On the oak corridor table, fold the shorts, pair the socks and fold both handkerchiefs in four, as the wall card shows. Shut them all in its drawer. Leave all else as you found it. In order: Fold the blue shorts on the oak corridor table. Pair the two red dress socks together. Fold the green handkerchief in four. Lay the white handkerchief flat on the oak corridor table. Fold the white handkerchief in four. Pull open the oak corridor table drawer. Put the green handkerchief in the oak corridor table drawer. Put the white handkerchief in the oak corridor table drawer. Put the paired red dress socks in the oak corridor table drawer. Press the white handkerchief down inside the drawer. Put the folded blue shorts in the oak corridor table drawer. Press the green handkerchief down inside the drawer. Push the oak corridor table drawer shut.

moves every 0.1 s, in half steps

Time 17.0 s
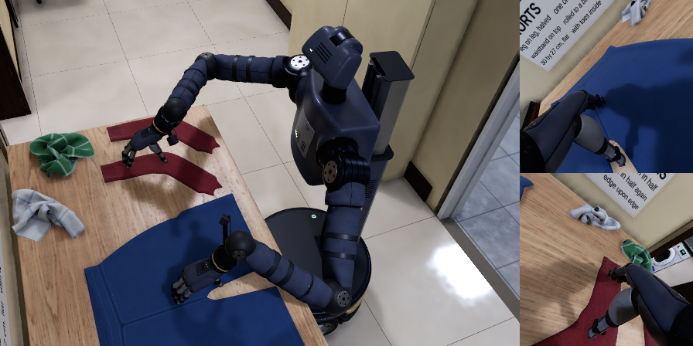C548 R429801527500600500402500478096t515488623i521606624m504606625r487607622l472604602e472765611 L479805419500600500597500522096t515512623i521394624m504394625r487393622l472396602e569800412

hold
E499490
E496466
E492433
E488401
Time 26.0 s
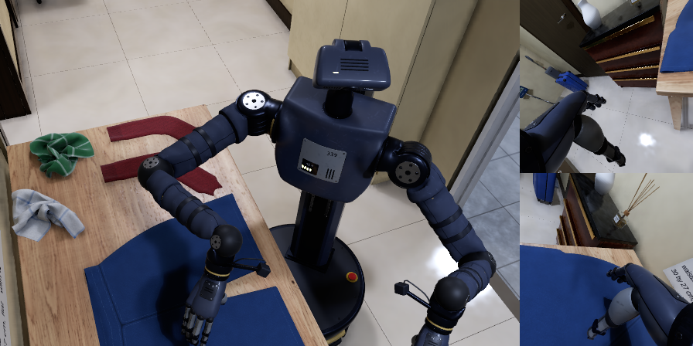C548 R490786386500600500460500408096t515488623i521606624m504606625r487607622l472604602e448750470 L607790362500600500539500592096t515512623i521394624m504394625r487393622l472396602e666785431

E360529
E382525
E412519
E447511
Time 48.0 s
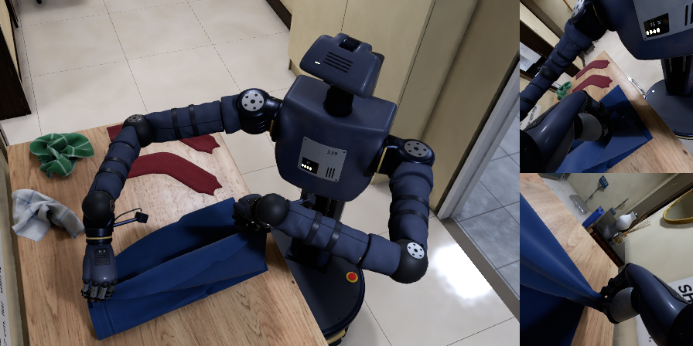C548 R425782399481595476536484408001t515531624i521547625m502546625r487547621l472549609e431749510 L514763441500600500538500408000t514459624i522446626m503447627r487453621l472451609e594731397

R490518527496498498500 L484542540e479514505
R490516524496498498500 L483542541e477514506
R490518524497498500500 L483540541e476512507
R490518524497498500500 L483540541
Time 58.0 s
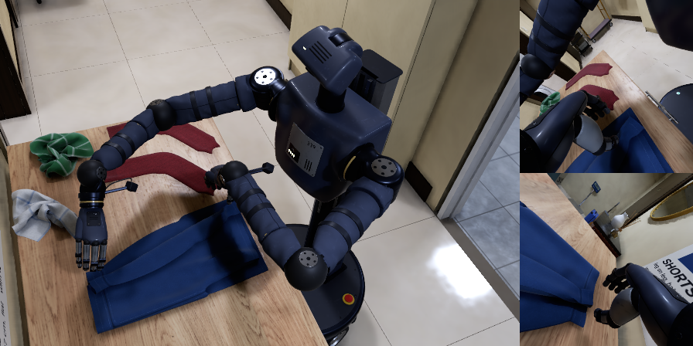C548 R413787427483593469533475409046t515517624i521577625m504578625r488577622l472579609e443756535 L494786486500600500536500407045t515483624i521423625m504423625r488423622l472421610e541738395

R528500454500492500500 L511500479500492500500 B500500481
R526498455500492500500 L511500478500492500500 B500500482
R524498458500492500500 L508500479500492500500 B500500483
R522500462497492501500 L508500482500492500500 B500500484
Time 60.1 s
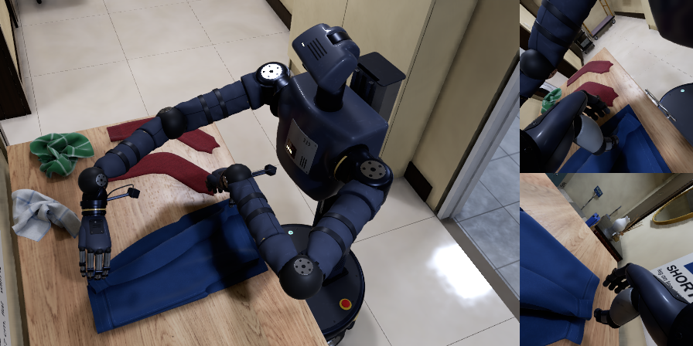C548 R416787422485593468536475410046t515517624i521577625m504578625r488577622l472579609e451755525 L495786484500600500539500408045t515483624i521423625m504423625r488423622l472421610e538738390

E527504
E550507
E561508
E550507
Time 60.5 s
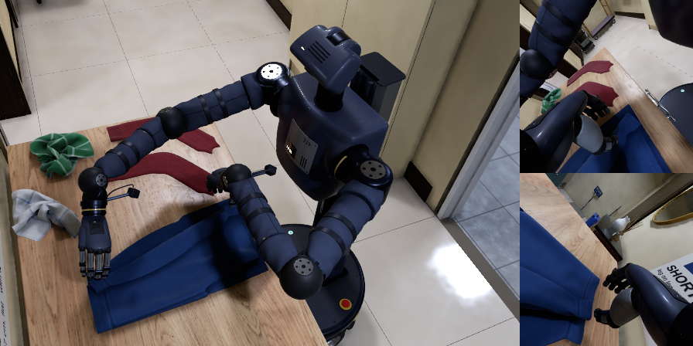C548 R416787421485593468536475410046t515517624i521577625m504578625r488577622l472579609e451755525 L495786484500600500539500408045t515483624i521423625m504423625r488423622l472421610e538738390

hold
hold
hold
hold
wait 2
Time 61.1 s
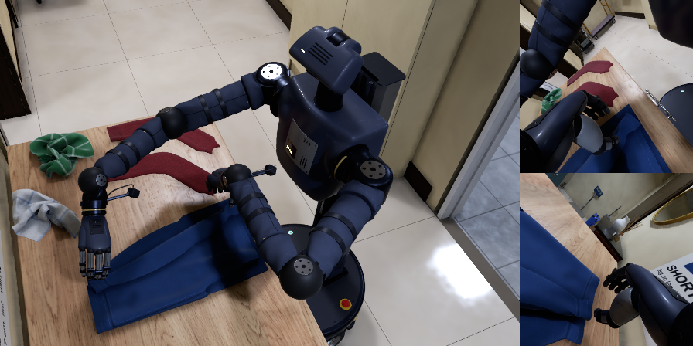C548 R416787421485593468536475410046t515517624i521577625m504578625r488577622l472579609e451755525 L495786484500600500539500408045t515483624i521423625m504423625r488423622l472421610e538738390

R522500510507500500500t500498500i500502500m500502500r500502500l500502500 L491500489503498502500t500501500i500498500m500499500r500498500l500498500
R544500521516500499500t500489500i500511500m500510500r500511500l500511500 L480500476509494504500t500510500i500490500m500490500r500490500l500490500
R562500530523502499500t500488500i500512500m500512500r500512500l500510500 L471502468513490506500t500512500i500488500m500488500r500488500l500488499
R569500533528502498500 L469506464516488509500
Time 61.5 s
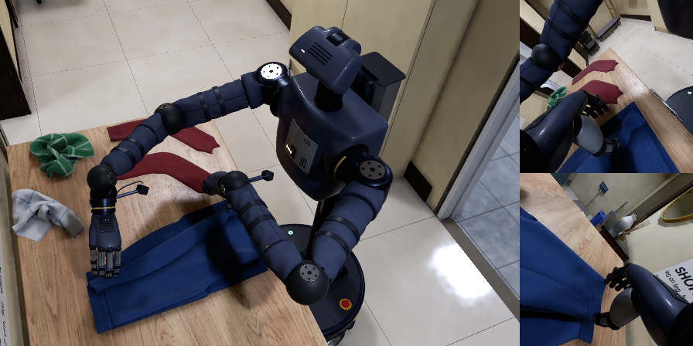C548 R424788426485596477535484408063t515508625i521586625m504586625r488586622l472589609e449754530 L491786480497600505543506410061t515491624i521415626m504415625r487414622l472411609e543741387

R566504531531502497500i500503500l500502499 L470510462516488509500
R558506525531502497500l500502499 L472512466516488509500
R545508519531502497500e500472483 L478512472516488509500
R533510516531500497500l501500500e504470473 L483516479518490510500
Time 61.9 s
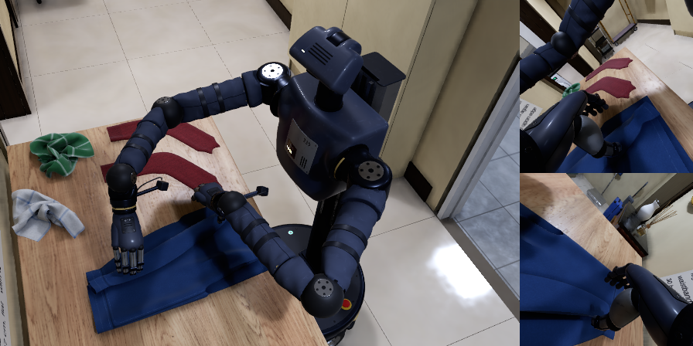C548 R436789432486599500534504406070t515504624i521589625m504590625r488589622l472591608e448749531 L485788473490598517550519415069t515495624i521411625m504411625r487410622l472408608e551747383

R522520510530498499500l501499501 L490526483519492511500
R515532503528494498500 L493536485518492512500
R509546501526492498500l500501500 L497544491516494511500
R504552501523494499500 L498548492515496510500
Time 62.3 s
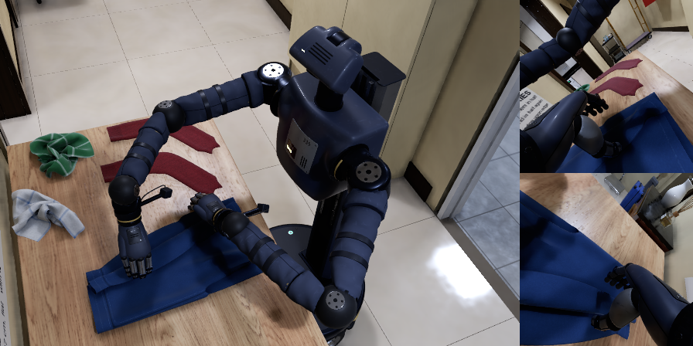C548 R440795434487597520537523410070t515504624i521589625m504590625r488589622l473590609e451747522 L483795471481594529552534422069t515495624i521411625m504411625r487410622l472408608e560756382

R502546501517496500500 L499542494513496509500
R503532499510496500500 L501530498508498506500
R500518500 L502514501
R500506500 L500504500502500501500
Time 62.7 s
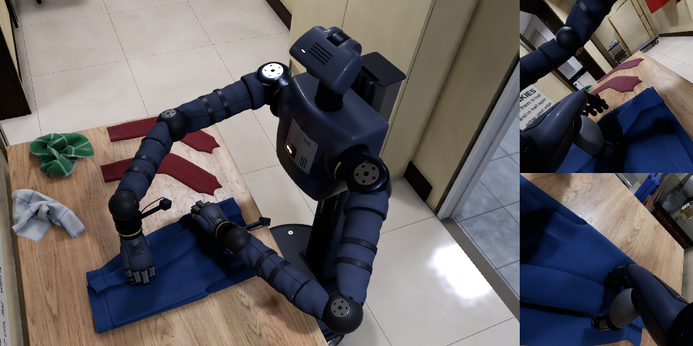C548 R440803435487595528539531413070t515504624i521589625m504590625r488589622l473592608e454749517 L483802470476591534551542425069t515495624i521411625m504411625r487410622l472408608e564762382

R500500500500500500500
L500500500
hold
hold
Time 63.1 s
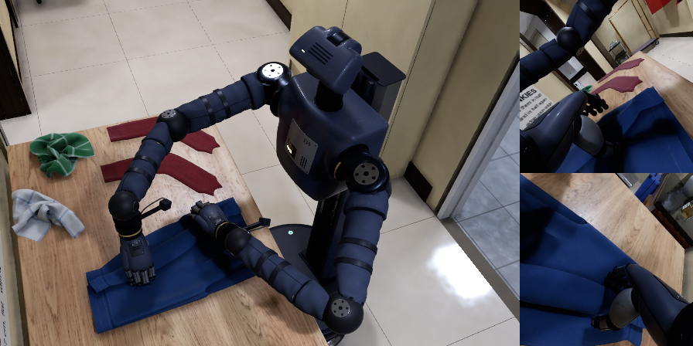C548 R440803435487595528539531413070t515504624i521589625m504590625r488589622l473592608e454750517 L483802470476591535551542425069t515495624i521411625m504411625r487410622l472408608e564762382

hold
L501500503
L501498503
hold
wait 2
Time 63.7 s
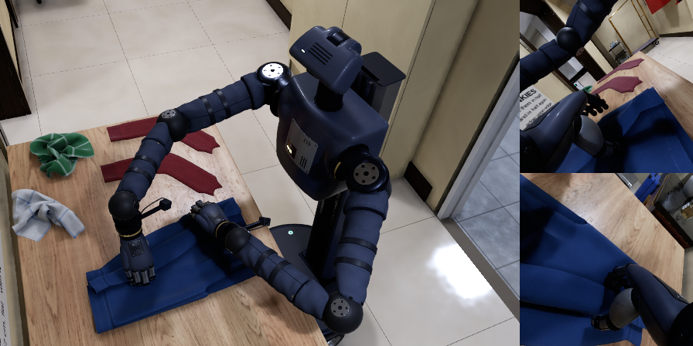C548 R440803435487595528539531413070t515504624i521589625m504590625r488589622l473592608e454749517 L483802470476591535551542425069t515495624i521411625m504411625r487410622l472408608e564762382

R495500507 L495500507e490494500
R491500513 L491500513
R486500520 L486500517
R484500523 L484500520
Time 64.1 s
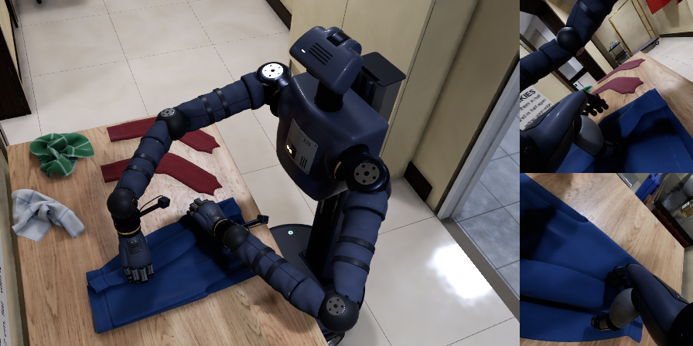C548 R439803437487595528539531413070t515504624i521589625m504590625r488589622l473592608e453750519 L481802473476591535551542425069t515495624i521411625m504411625r487410622l472408608e561762383

R484500523 L485500521
R483500525 L485500521
R483500525 L485500521
R484500523 L484500523
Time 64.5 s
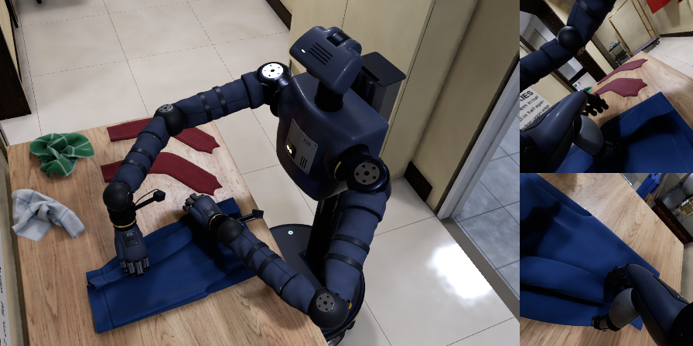C548 R435803442487595528539531413070t515504624i521589625m504590625r488589622l473592608e451750524 L478802477476591535551542425069t515495624i521411625m504411625r487410622l472408608e556763385

R484500523 L484500523
R484500523 L485500521
R482500522e491492516 L485500519
R486500517 L487500515
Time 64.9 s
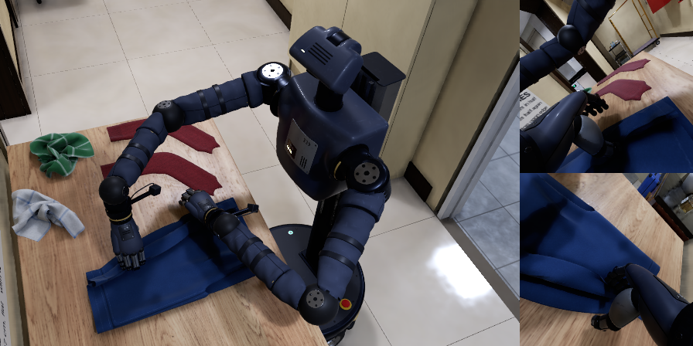C548 R432803447487595528540531413070t515504624i521589625m504590625r488589622l473592608e449750528 L474802482476591535551542425069t515495624i521411625m504411625r487410622l472408608e551764388

R490500515 L491500513
R495500511 L494500508
R497500505 L497500505
hold
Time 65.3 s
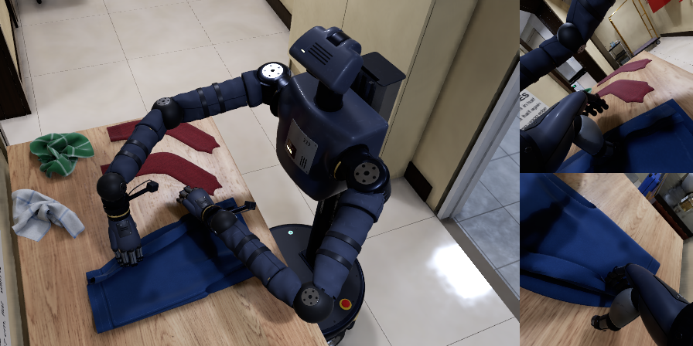C548 R430803449487595528540531413070t515504624i521589625m504590625r488589622l473592608e449750530 L473802484476591535551542425069t515495624i521411625m504411625r487410622l472408608e548764389

hold
hold
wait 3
R494500508 L495500507
R489500516 L490500515
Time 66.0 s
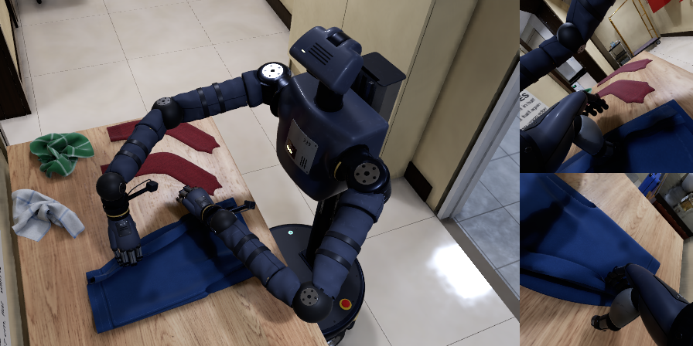C548 R429803450487595528539531413070t515504624i521589625m504590625r488590622l473592608e449750530 L472802485476591535551542425069t515495624i521411625m504411625r487410622l472408608e548765390

R484500523 L485500521e476498513
R482500526 L480500525
R480500530 L479500527
R480500530 L482500526
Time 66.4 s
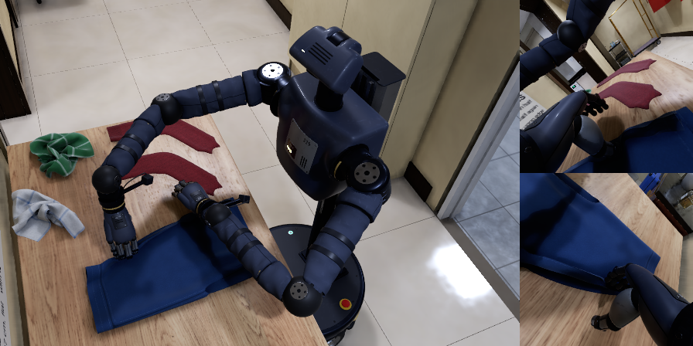C548 R425803456487595528539531413070t515504624i521589625m504590625r488590622l473592608e447750534 L468802490476591535551542425070t515496624i521411625m504411625r487410622l472408608e542765393

R480500530m500499501 L482500526
R478502528 L479500527
R479502527 L479500527
R481500528 L482500526
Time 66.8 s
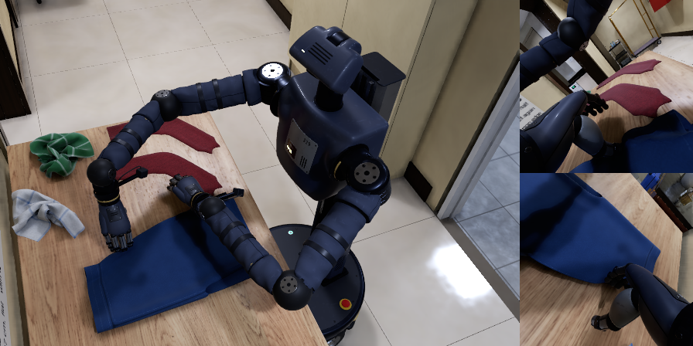C548 R421803462487595528539531413070t515504624i521589625m504589626r488590622l473592608e447750539 L464802496476591535551542425070t515496624i521411625m504411625r487410622l472408608e537766398

R482500526 L483500525
R484500523 L485500521
R489500516 L488500514
R492498512 L493500510
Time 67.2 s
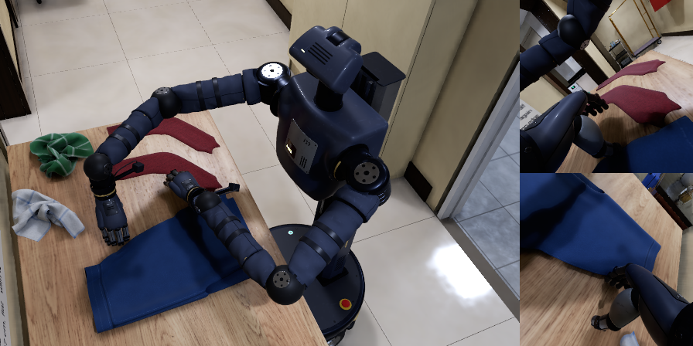C548 R418803466487595528540531413070t515504624i521589625m504589626r488590622l473592608e446750542 L461802500476591535551542425070t515496624i521411625m504411625r487410622l472408608e533767401

L497500505
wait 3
R500500500
hold
L501500498
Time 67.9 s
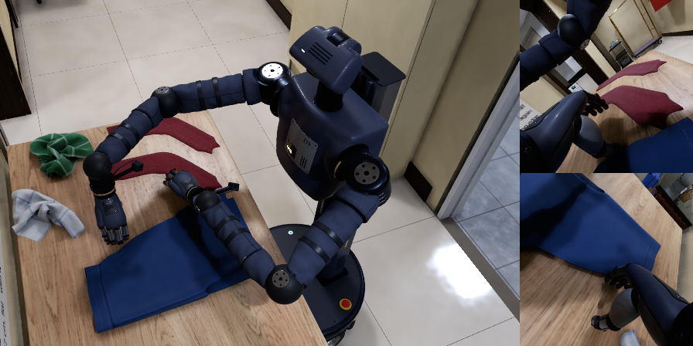C548 R418803467487595528539531413070t515504624i521589625m504589626r488590622l473592608e446750543 L461802500476591535551542425070t515496624i521411625m504411625r487410622l472408608e533767402

hold
hold
hold
R500496500 L500496500
R500484500e498480499 L500484500e498480499
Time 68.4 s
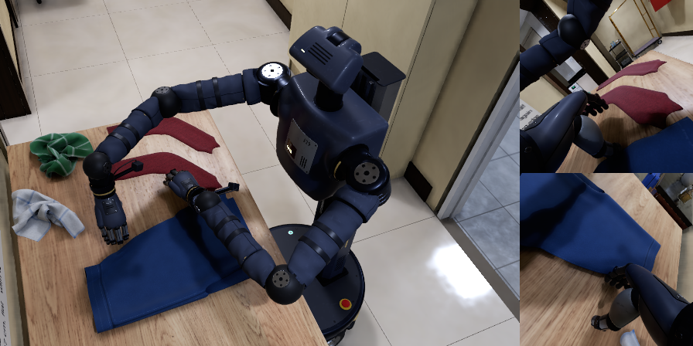C548 R418803467487595528540531413070t515504624i521589625m504589626r488590622l473592608e446750543 L461802500476591535551542425070t515496624i521411625m504411625r487410622l472408608e533767402

R500468500e498462499 L500468500e498464499
R500454500e500454500 L500454500e498454499
R502446501e500454500 L502446501e498452499
R500448500e500454500 L500448500e498452499
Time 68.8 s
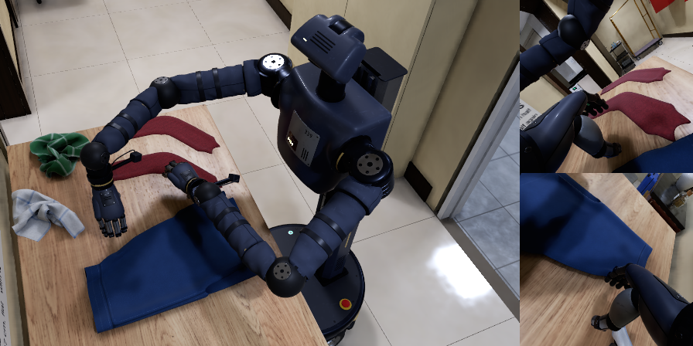C548 R418792467487595528539531413070t515504624i521589625m504589626r488590622l473592608e446741543 L461791500476591535551542425070t515496624i521411625m504411625r487410622l472408608e532758401

R500458500e500456500 L500456500e500458500
R500462500e500458500 L500462500e500460500
R500458500e500460500 L500460500e500460500
R500460500e500462500 L500460500e500460500
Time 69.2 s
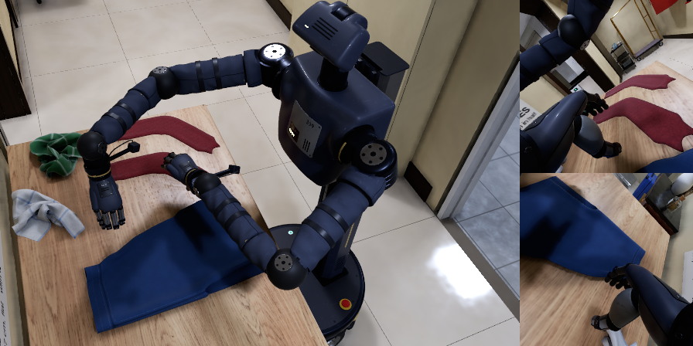C548 R417783467487595528539531413070t515504624i521589625m504589626r488590622l473592608e446732543 L461782500476591535551542425070t515496624i521411625m504411625r487410622l472408608e532749401

R502466501e500462500 L500464500e502462501
R502476501e501468498 L500476500e502468501
hold
hold
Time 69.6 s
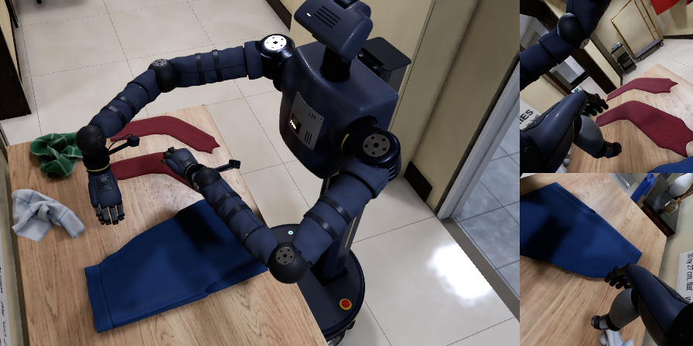C548 R418780467487595528539531413070t515504624i521589625m504589626r488590622l473592608e446726543 L461779500476591535551542425070t515496624i521411625m504411625r487410622l472408608e533743402

hold
hold
hold
B498500500
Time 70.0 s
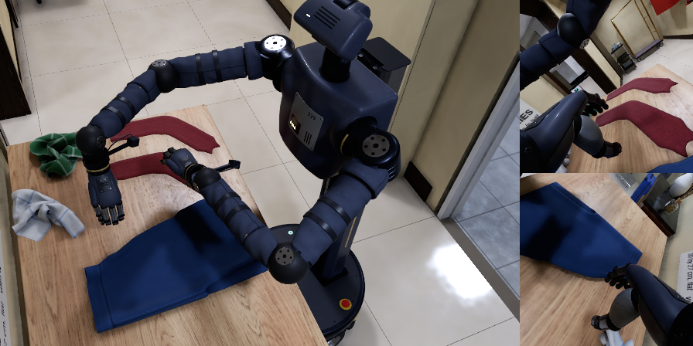C548 R418780467487595528540531413070t515504624i521589625m504589626r488590622l473592608e446726543 L461778500476591535551542425070t515496624i521411625m504411625r487410622l472408608e532743402

B488500500
B472500500
B458500499
R513490506 B452500499
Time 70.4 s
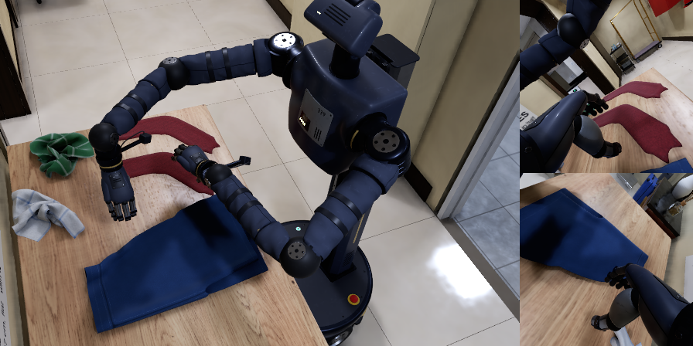C548 R428780473488595528540531414070t515504624i521589625m504589626r488590622l473592608e455726549 L471779506477591535551542425070t515496624i521411625m504411625r487410622l472408608e541743407

B454500500
B464500500
L492504494 B481500500
hold
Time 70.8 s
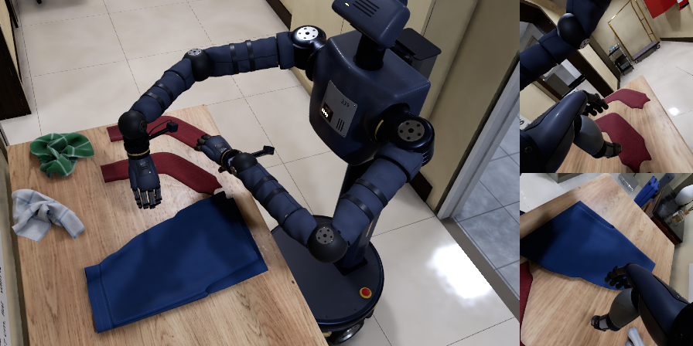C548 R440779480487595528539531413070t515504624i521589625m504589626r488590622l473592608e468726556 L484778514476591535551542425070t515496624i521411625m504411625r488410622l472408608e554743415

hold
hold
hold
hold
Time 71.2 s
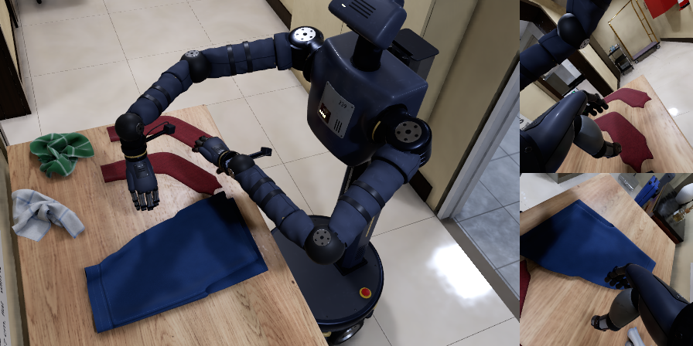C548 R439779480487595528539531413070t515504624i521589625m504589626r488590622l473592608e467726556 L483778513476591535551542425070t515496624i521411625m504411625r488410622l472408608e554743415

hold
hold
R498500499498506499500t500495500i500506500m500506499r500506500l500504498 L500500476499494497500t500505500i500494500m500495500r500494500l500496498
R503498499497514498500t500491500i500509500m500509499r500509500l499507497 L505498450498488496500t500509500i500491500m500491500r500491500l500493497
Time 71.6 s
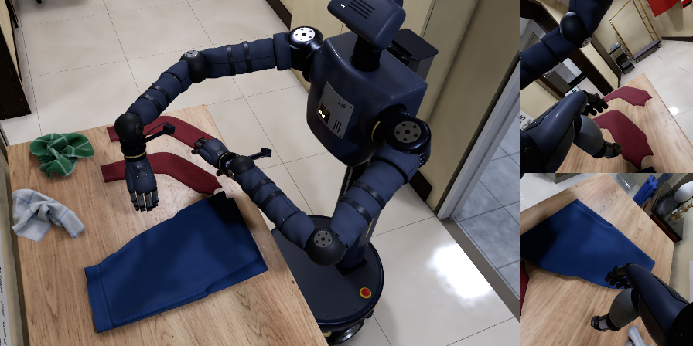C548 R439780480489595528537530412076t515502624i521592625m504592625r488593622l473594607e467726557 L482778510476591534554541427075t515498624i521408626m504408625r487407622l472408608e555743414

R507498497494522498500m500508500 L508496425496484492500i500492500
R506500495494526498500 L507496412496480492500
R502500497494528498500 L502496405496478492500
R502500497494528498500 L503498407495478489500
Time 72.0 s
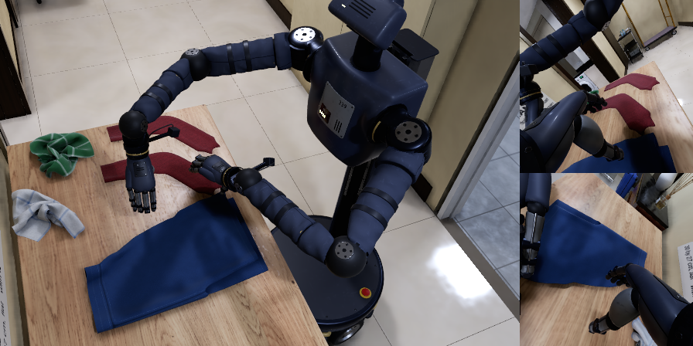C548 R440779479495597525519526405088t515495624i521598625m504598625r487598622l472599605e467727560 L484778491477593528566536434088t515505624i521402626m504402625r487402622l472402606e565740405

R505500496492528497500 L502496412495478489500
R507500497492528497500 L501498413494480491500
R507500497492528497500 L500500415494480491500e534474475
R505500496492528497500 L498498418495478489500
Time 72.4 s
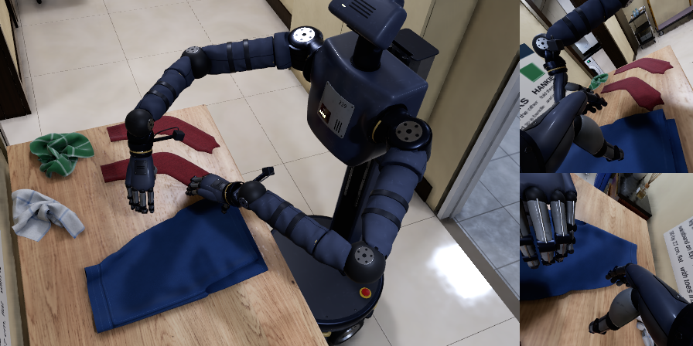C548 R442780478502598520500520402088t515495624i521598625m504598625r488598622l472599605e467729565 L484778472480596521578528445088t515505624i521402626m504402625r487402622l472402606e573736399

R505502496494528498500 L497498420495478489500
R507502497495528497500 L496500422495478489500
R507502497493528495500 L496500424494478491500
R505502496492528497500e499496516 L494498428496478492500
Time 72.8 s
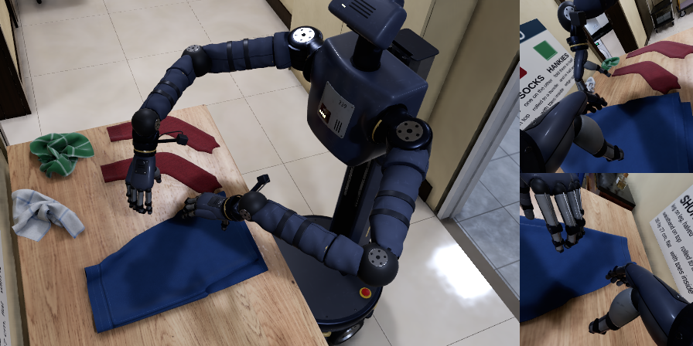C548 R443780477508599514479516403088t515495624i521598625m504598625r488598622l472599605e467730569 L483778455484598514588521457088t515505624i521402626m504402625r487402622l472402606e579733396

R508500496493528500500 L492498431496478492500
R508500496494530501500 L490500433497476491500
R508504496494530501500 L490504433500474490500
R508506496493532503500 L489506434501474491500
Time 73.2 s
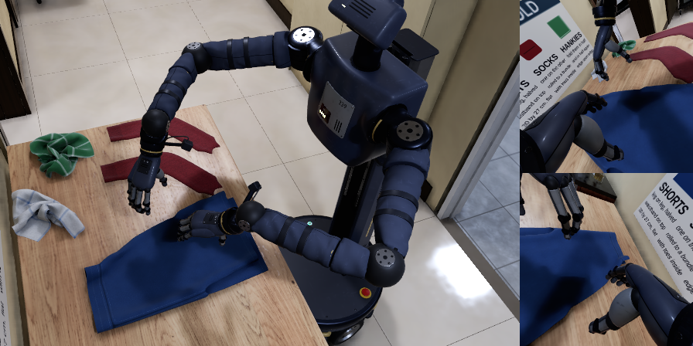C548 R445781476510599508458511410088t515495624i521598625m504598625r488598622l472599605e467729572 L481778441489599511596514474088t515505624i521402626m504402625r487402622l472402606e582731394

R509506497493532503500 L490508437500474493500
R511506495493532503500 L489510439498474492500e498492499
R511508495493530503500 L488512440498474492500e496490499
R511510495493530503500 L486512442500474493500
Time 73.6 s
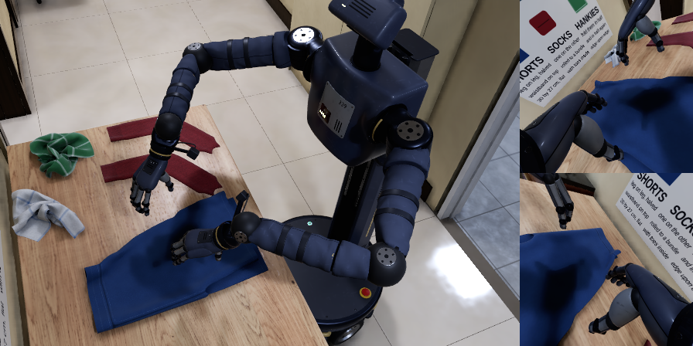C548 R447782474508600501438506421088t515495624i521598625m504598625r488598622l472599605e468731573 L479780427493599509599508493088t515505624i521402626m504402625r487402622l472402606e582729394

R509510494493532503500 L485516444501474491500
R510510492493532503500 L483516447501474491500
R512510494494528501500 L485514455500476493500
R511508495496524502500 L487512462499478494500
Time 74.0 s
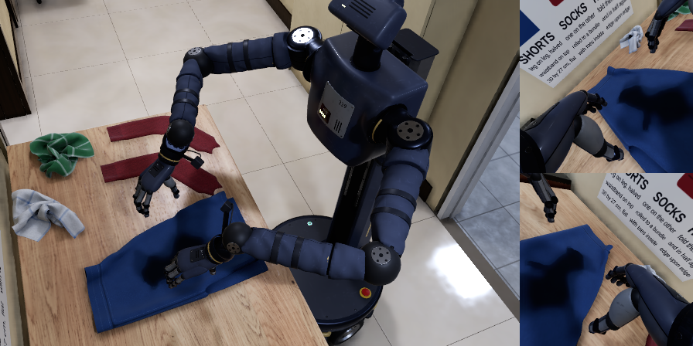C548 R449784473506600494423501437088t515495624i521598625m504598625r488598622l472599605e469734573 L475784417497600509599502512088t515505624i521402626m504402625r487402622l472402606e579730395

R508504496496518502500 L490510472499484494500
R507504497497512501500 L494508481499490497500
R503504499500508500500 L495504489
L498500496500498500500
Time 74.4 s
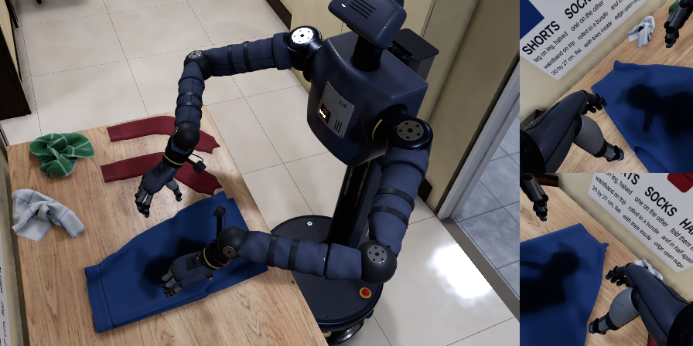C548 R450785472505600492417500444088t515495624i521598625m504598625r488598622l472599605e469736571 L474785413498600509598500518088t515505624i521402626m504402625r487402622l472402606e577730396

R500500500500500500500 L500500500
hold
hold
hold
R501508491500498500500 L493506507
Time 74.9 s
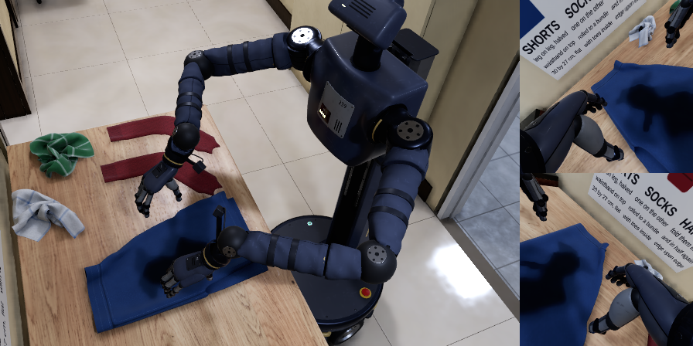C548 R450785472505600492418500443088t515495624i521598625m504598625r488598622l472599605e469736571 L474785413498600509598500518088t515505624i521402626m504402625r487402622l472402606e577730396

R502516480 L487516515500502500500
R500526471500498500500 L482526519
R500532468499496502500 L479532520501504503500
R500534471e504510473 L479534520501504503500
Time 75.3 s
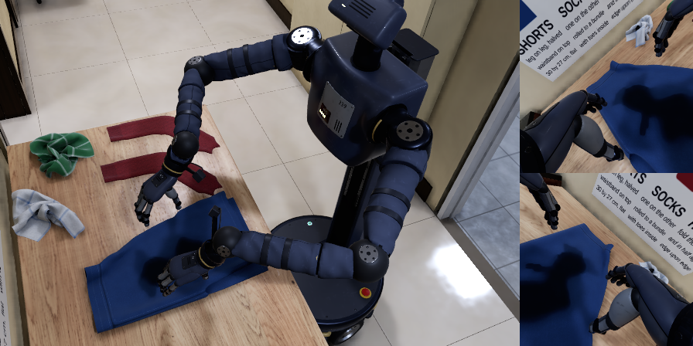C548 R450790467505600492419499442088t515495624i521598625m504598625r488598622l472599605e470739566 L470790417498600509599500517088t515505624i521402626m504402625r487402622l472402606e573733398

R503534475497496501500 L483534518501504503500
R501534481 L487536515
R502540487498498499500 L490538510499502502500
R500538493498498499500 L495540507500504500500
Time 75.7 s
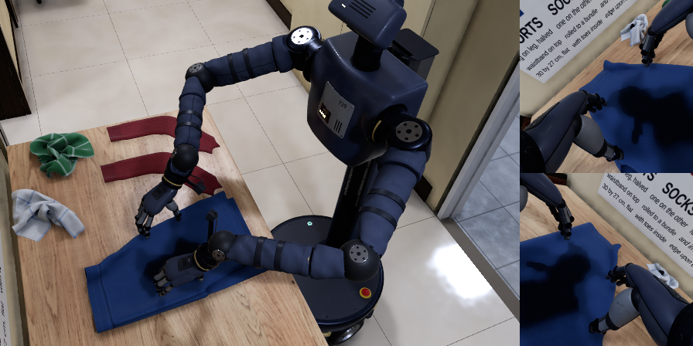C548 R450798462505599491420499440088t515495624i521598625m504598625r488598622l472599605e471742562 L467798420497600510599501514088t515505624i521402626m504402625r487402622l472402606e570737401

R501540496 L498538503e495510507
R501536498499498502500 L500536500
R502532501 L500532500
R499524502 L500526500
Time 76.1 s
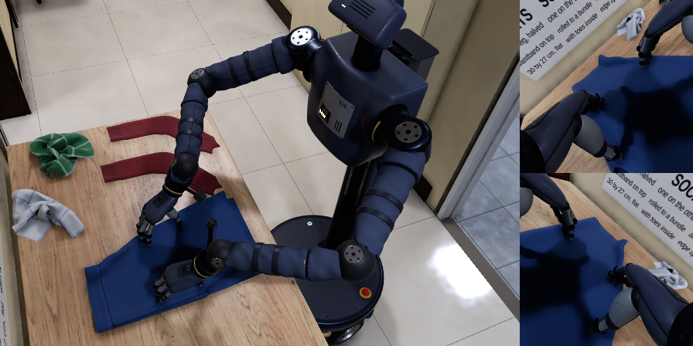C548 R450806462505599491421499439088t515495624i521598625m504598625r488598622l472599605e473746562 L467806420497599510599501513088t515505624i521402626m504402625r487402622l472402606e569740402

R500518500 L500516500
L500508500
hold
L500506500
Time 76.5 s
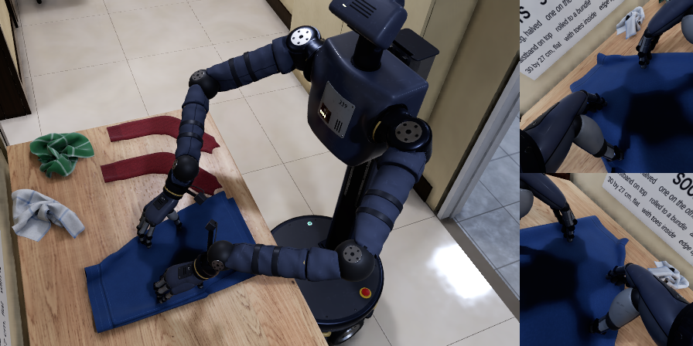C548 R450807462505599490421498439088t515495624i521598625m504598625r488598622l472599605e473747561 L467808420497599510599502513088t515505624i521402626m504402625r487402622l472402606e569741403

Lm500499501
Rt500505500i500495500m500496500r500497500l500499501 Lt500495500i500504500m500505501r500504500l500503502
Rt500506500i500494500m500495500l500498501 Lt500494500r500505500l500504502
Ri500494500r500496500l501497502 Lt500494500i500504500m500505500r500505500
Rt500507500i500494500m500494500r500496500l501495502 Lt500494500i500504500m500505500r500505500l500502501
